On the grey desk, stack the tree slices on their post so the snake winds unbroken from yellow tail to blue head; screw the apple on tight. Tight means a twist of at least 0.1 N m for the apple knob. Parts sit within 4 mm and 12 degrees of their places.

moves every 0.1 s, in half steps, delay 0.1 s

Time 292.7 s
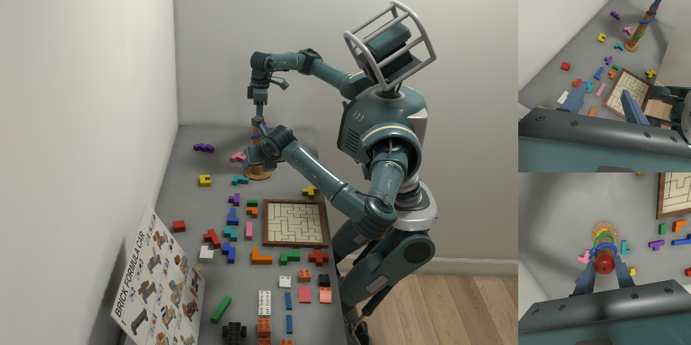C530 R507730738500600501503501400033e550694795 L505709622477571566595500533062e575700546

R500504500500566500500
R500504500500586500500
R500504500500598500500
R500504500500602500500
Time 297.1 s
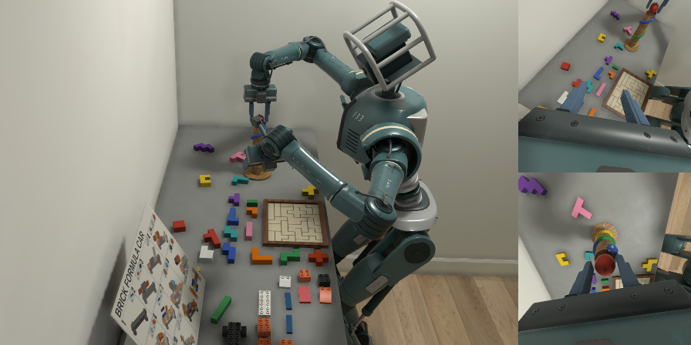C530 R506731738501600501597499526042e553682796 L505710622477571566595500533062e575700546

R500500500500398500500
R500500500500396500500
R500502500500396500500e500500500
R500500500500398500500
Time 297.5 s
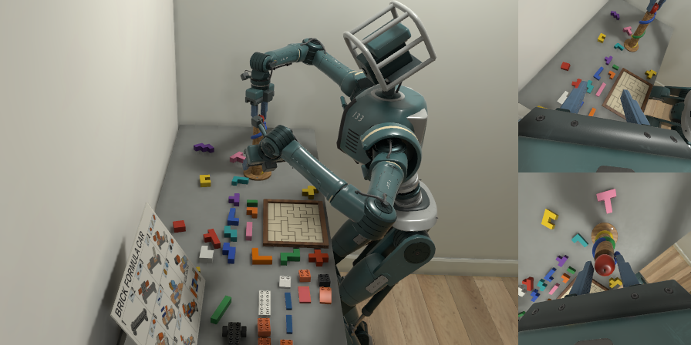C530 R507731738501600501551499586042e553684796 L505709622477571566595500533062e575701546

R500500498500396500500
R500500500500396500500
R500500500500398500500
R500500500500396500500
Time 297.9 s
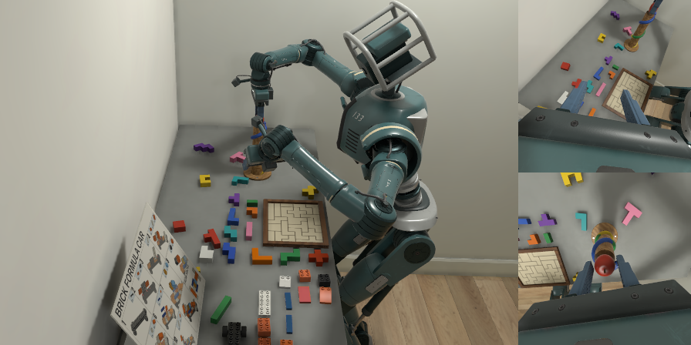C530 R506731738501600501475499597042e553685796 L505710622477571566595500533062e575700546

R500502500500396500500e498504500
R500500500500396500500
R500500500500398500500
R500500500500396500500
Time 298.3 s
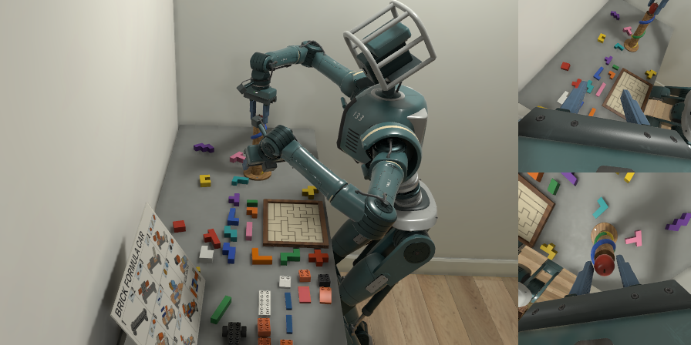C530 R507731738500600501414500551042e552686796 L505709622477571566595500533062e575700546

R500500500500398500500e500502500
R500500500500396500500
R500500500500398500500
R500500502500398498500
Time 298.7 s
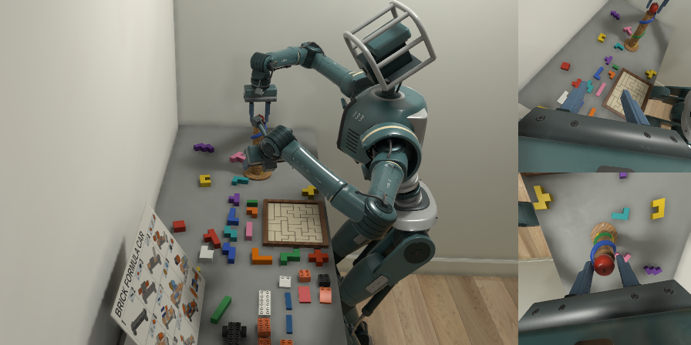C530 R507731738500600501403500476042e552688796 L505710622477571566595500533062e575700546

R500500500500396498500
R500500500500398500500e500500500
R500500500500396500500
R500500500500396500500
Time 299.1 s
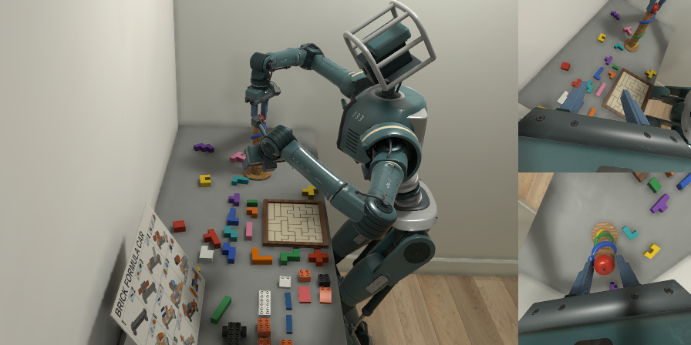C530 R507731738501600501448501415042e552689796 L505709622477571566595500533062e575700546

R500500500500394500500
R500500500500396500500
R500500500500398500500e500500500
R500500500500402500500
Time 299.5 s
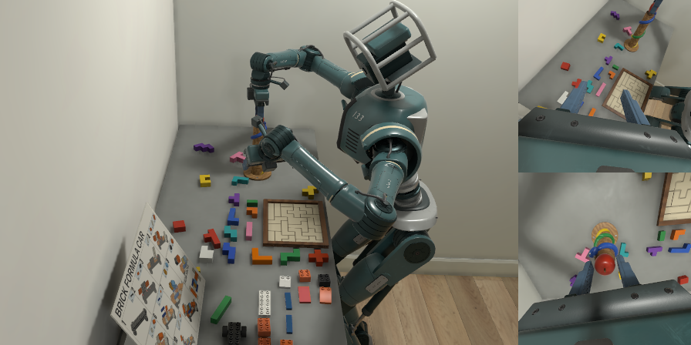C530 R507731738501600501524501403042e551691796 L505710622477571566595500533062e575700546

R500500500500418500500
R500502500500432500488
R500498500500456500500e493522496
R500498500500482500500
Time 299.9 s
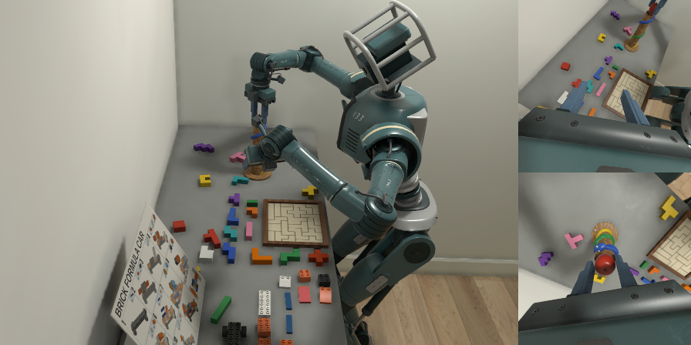C530 R507731738500600500573500432034e551691796 L505710622477571566595500533062e575700546

R500498502500496500500
hold
hold
R500498500500534500500
R500498500500568500500
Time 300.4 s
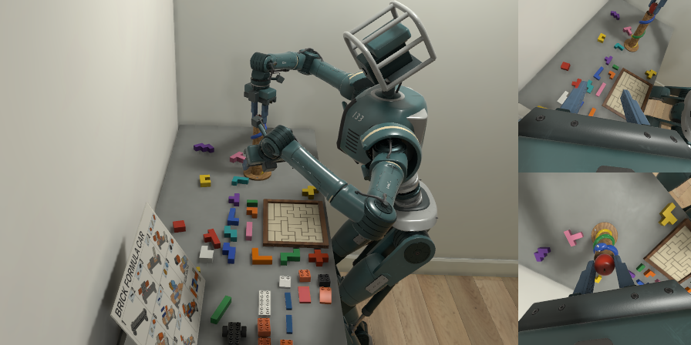C530 R507731738501600500576500435033e550694796 L505710622477571566594500533062e575701546

R500498500500588500500
R500498500500598500500
R500498500500604500500
R500498500500604500500
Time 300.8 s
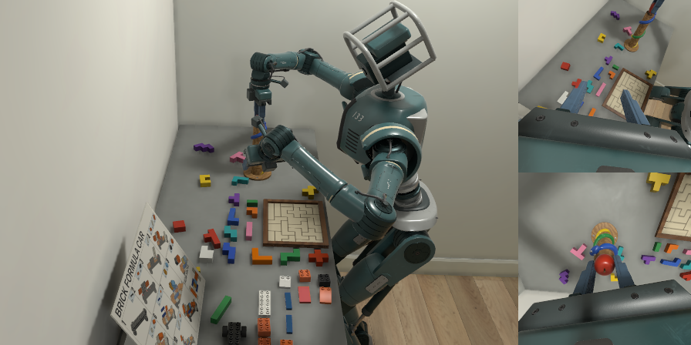C530 R507731738500600500525500403033e550694796 L505710622477571566595500533062e575701546

R500498500500602500500e502490500
R500498500500602500500
R500498500500604500500
R500498500500604500500
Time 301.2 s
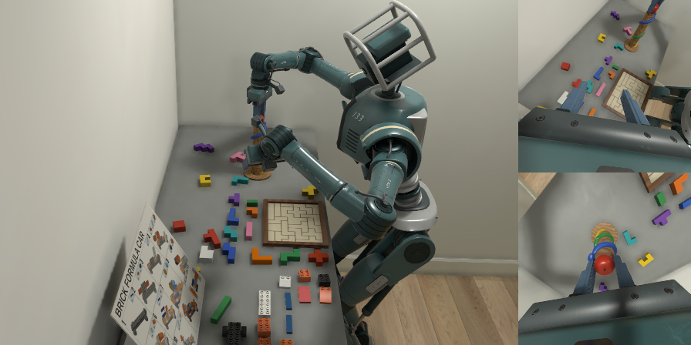C530 R507731738500600501449501414033e551692796 L505709622477571566595500533062e575700546

R500496500500606500500
R500496500500604500500e502492500
R498496500500602500500
R498496500500604500500
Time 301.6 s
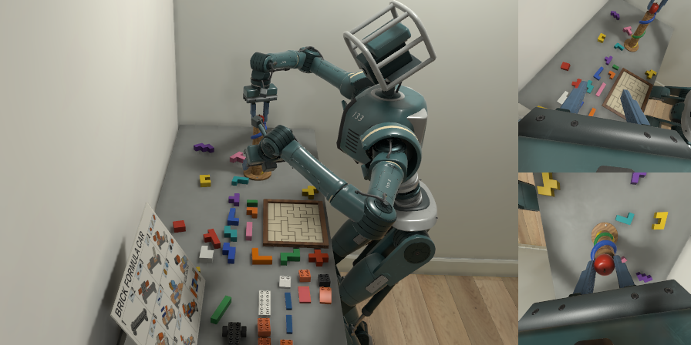C530 R507731738501600501403501475033e551692796 L505710622477571566595500533062e575701546

R498496500500604500500e502490500
R498496500500604500500
R498496500500604500500
R498496500500604500500
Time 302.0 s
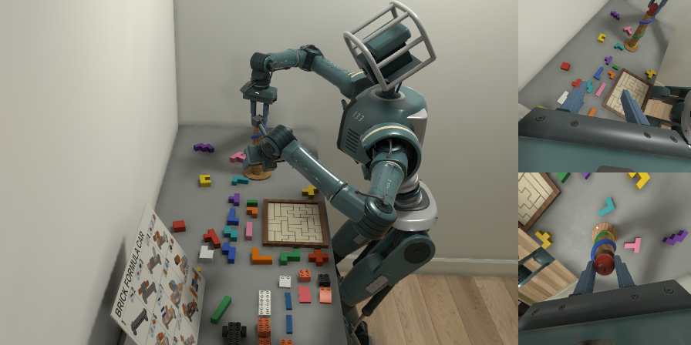C530 R507731738501600501414500550033e551690796 L505709622477571566595500533062e575700546

R498496500500604500500
R498496500500604500500e500488498
R498496500500604500500
R498496500500606500500
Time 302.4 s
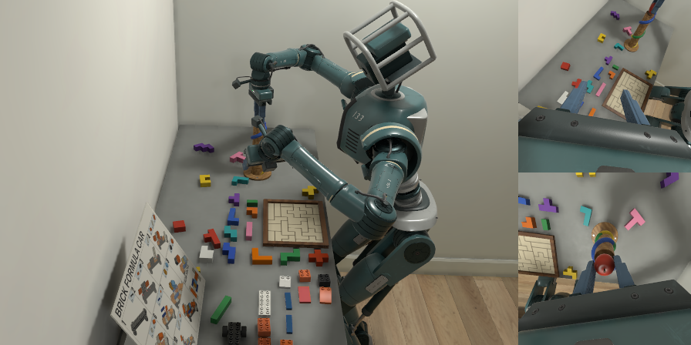C530 R507731738501600501474500596033e552689796 L505709622477571566595500533062e575700546

R498496500500604500500
R498496500502604500500
R498496500502604500500e500488498
R498496500500604502500
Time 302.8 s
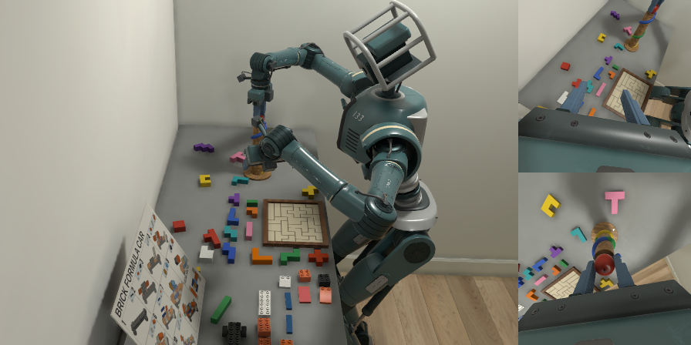C530 R507731738501600501550499587033e552688796 L505710622477571566595500533062e575700546

R498496500500604502500
R498496501500604500500
R498496500500604500500e502488499
R498496500502600500500
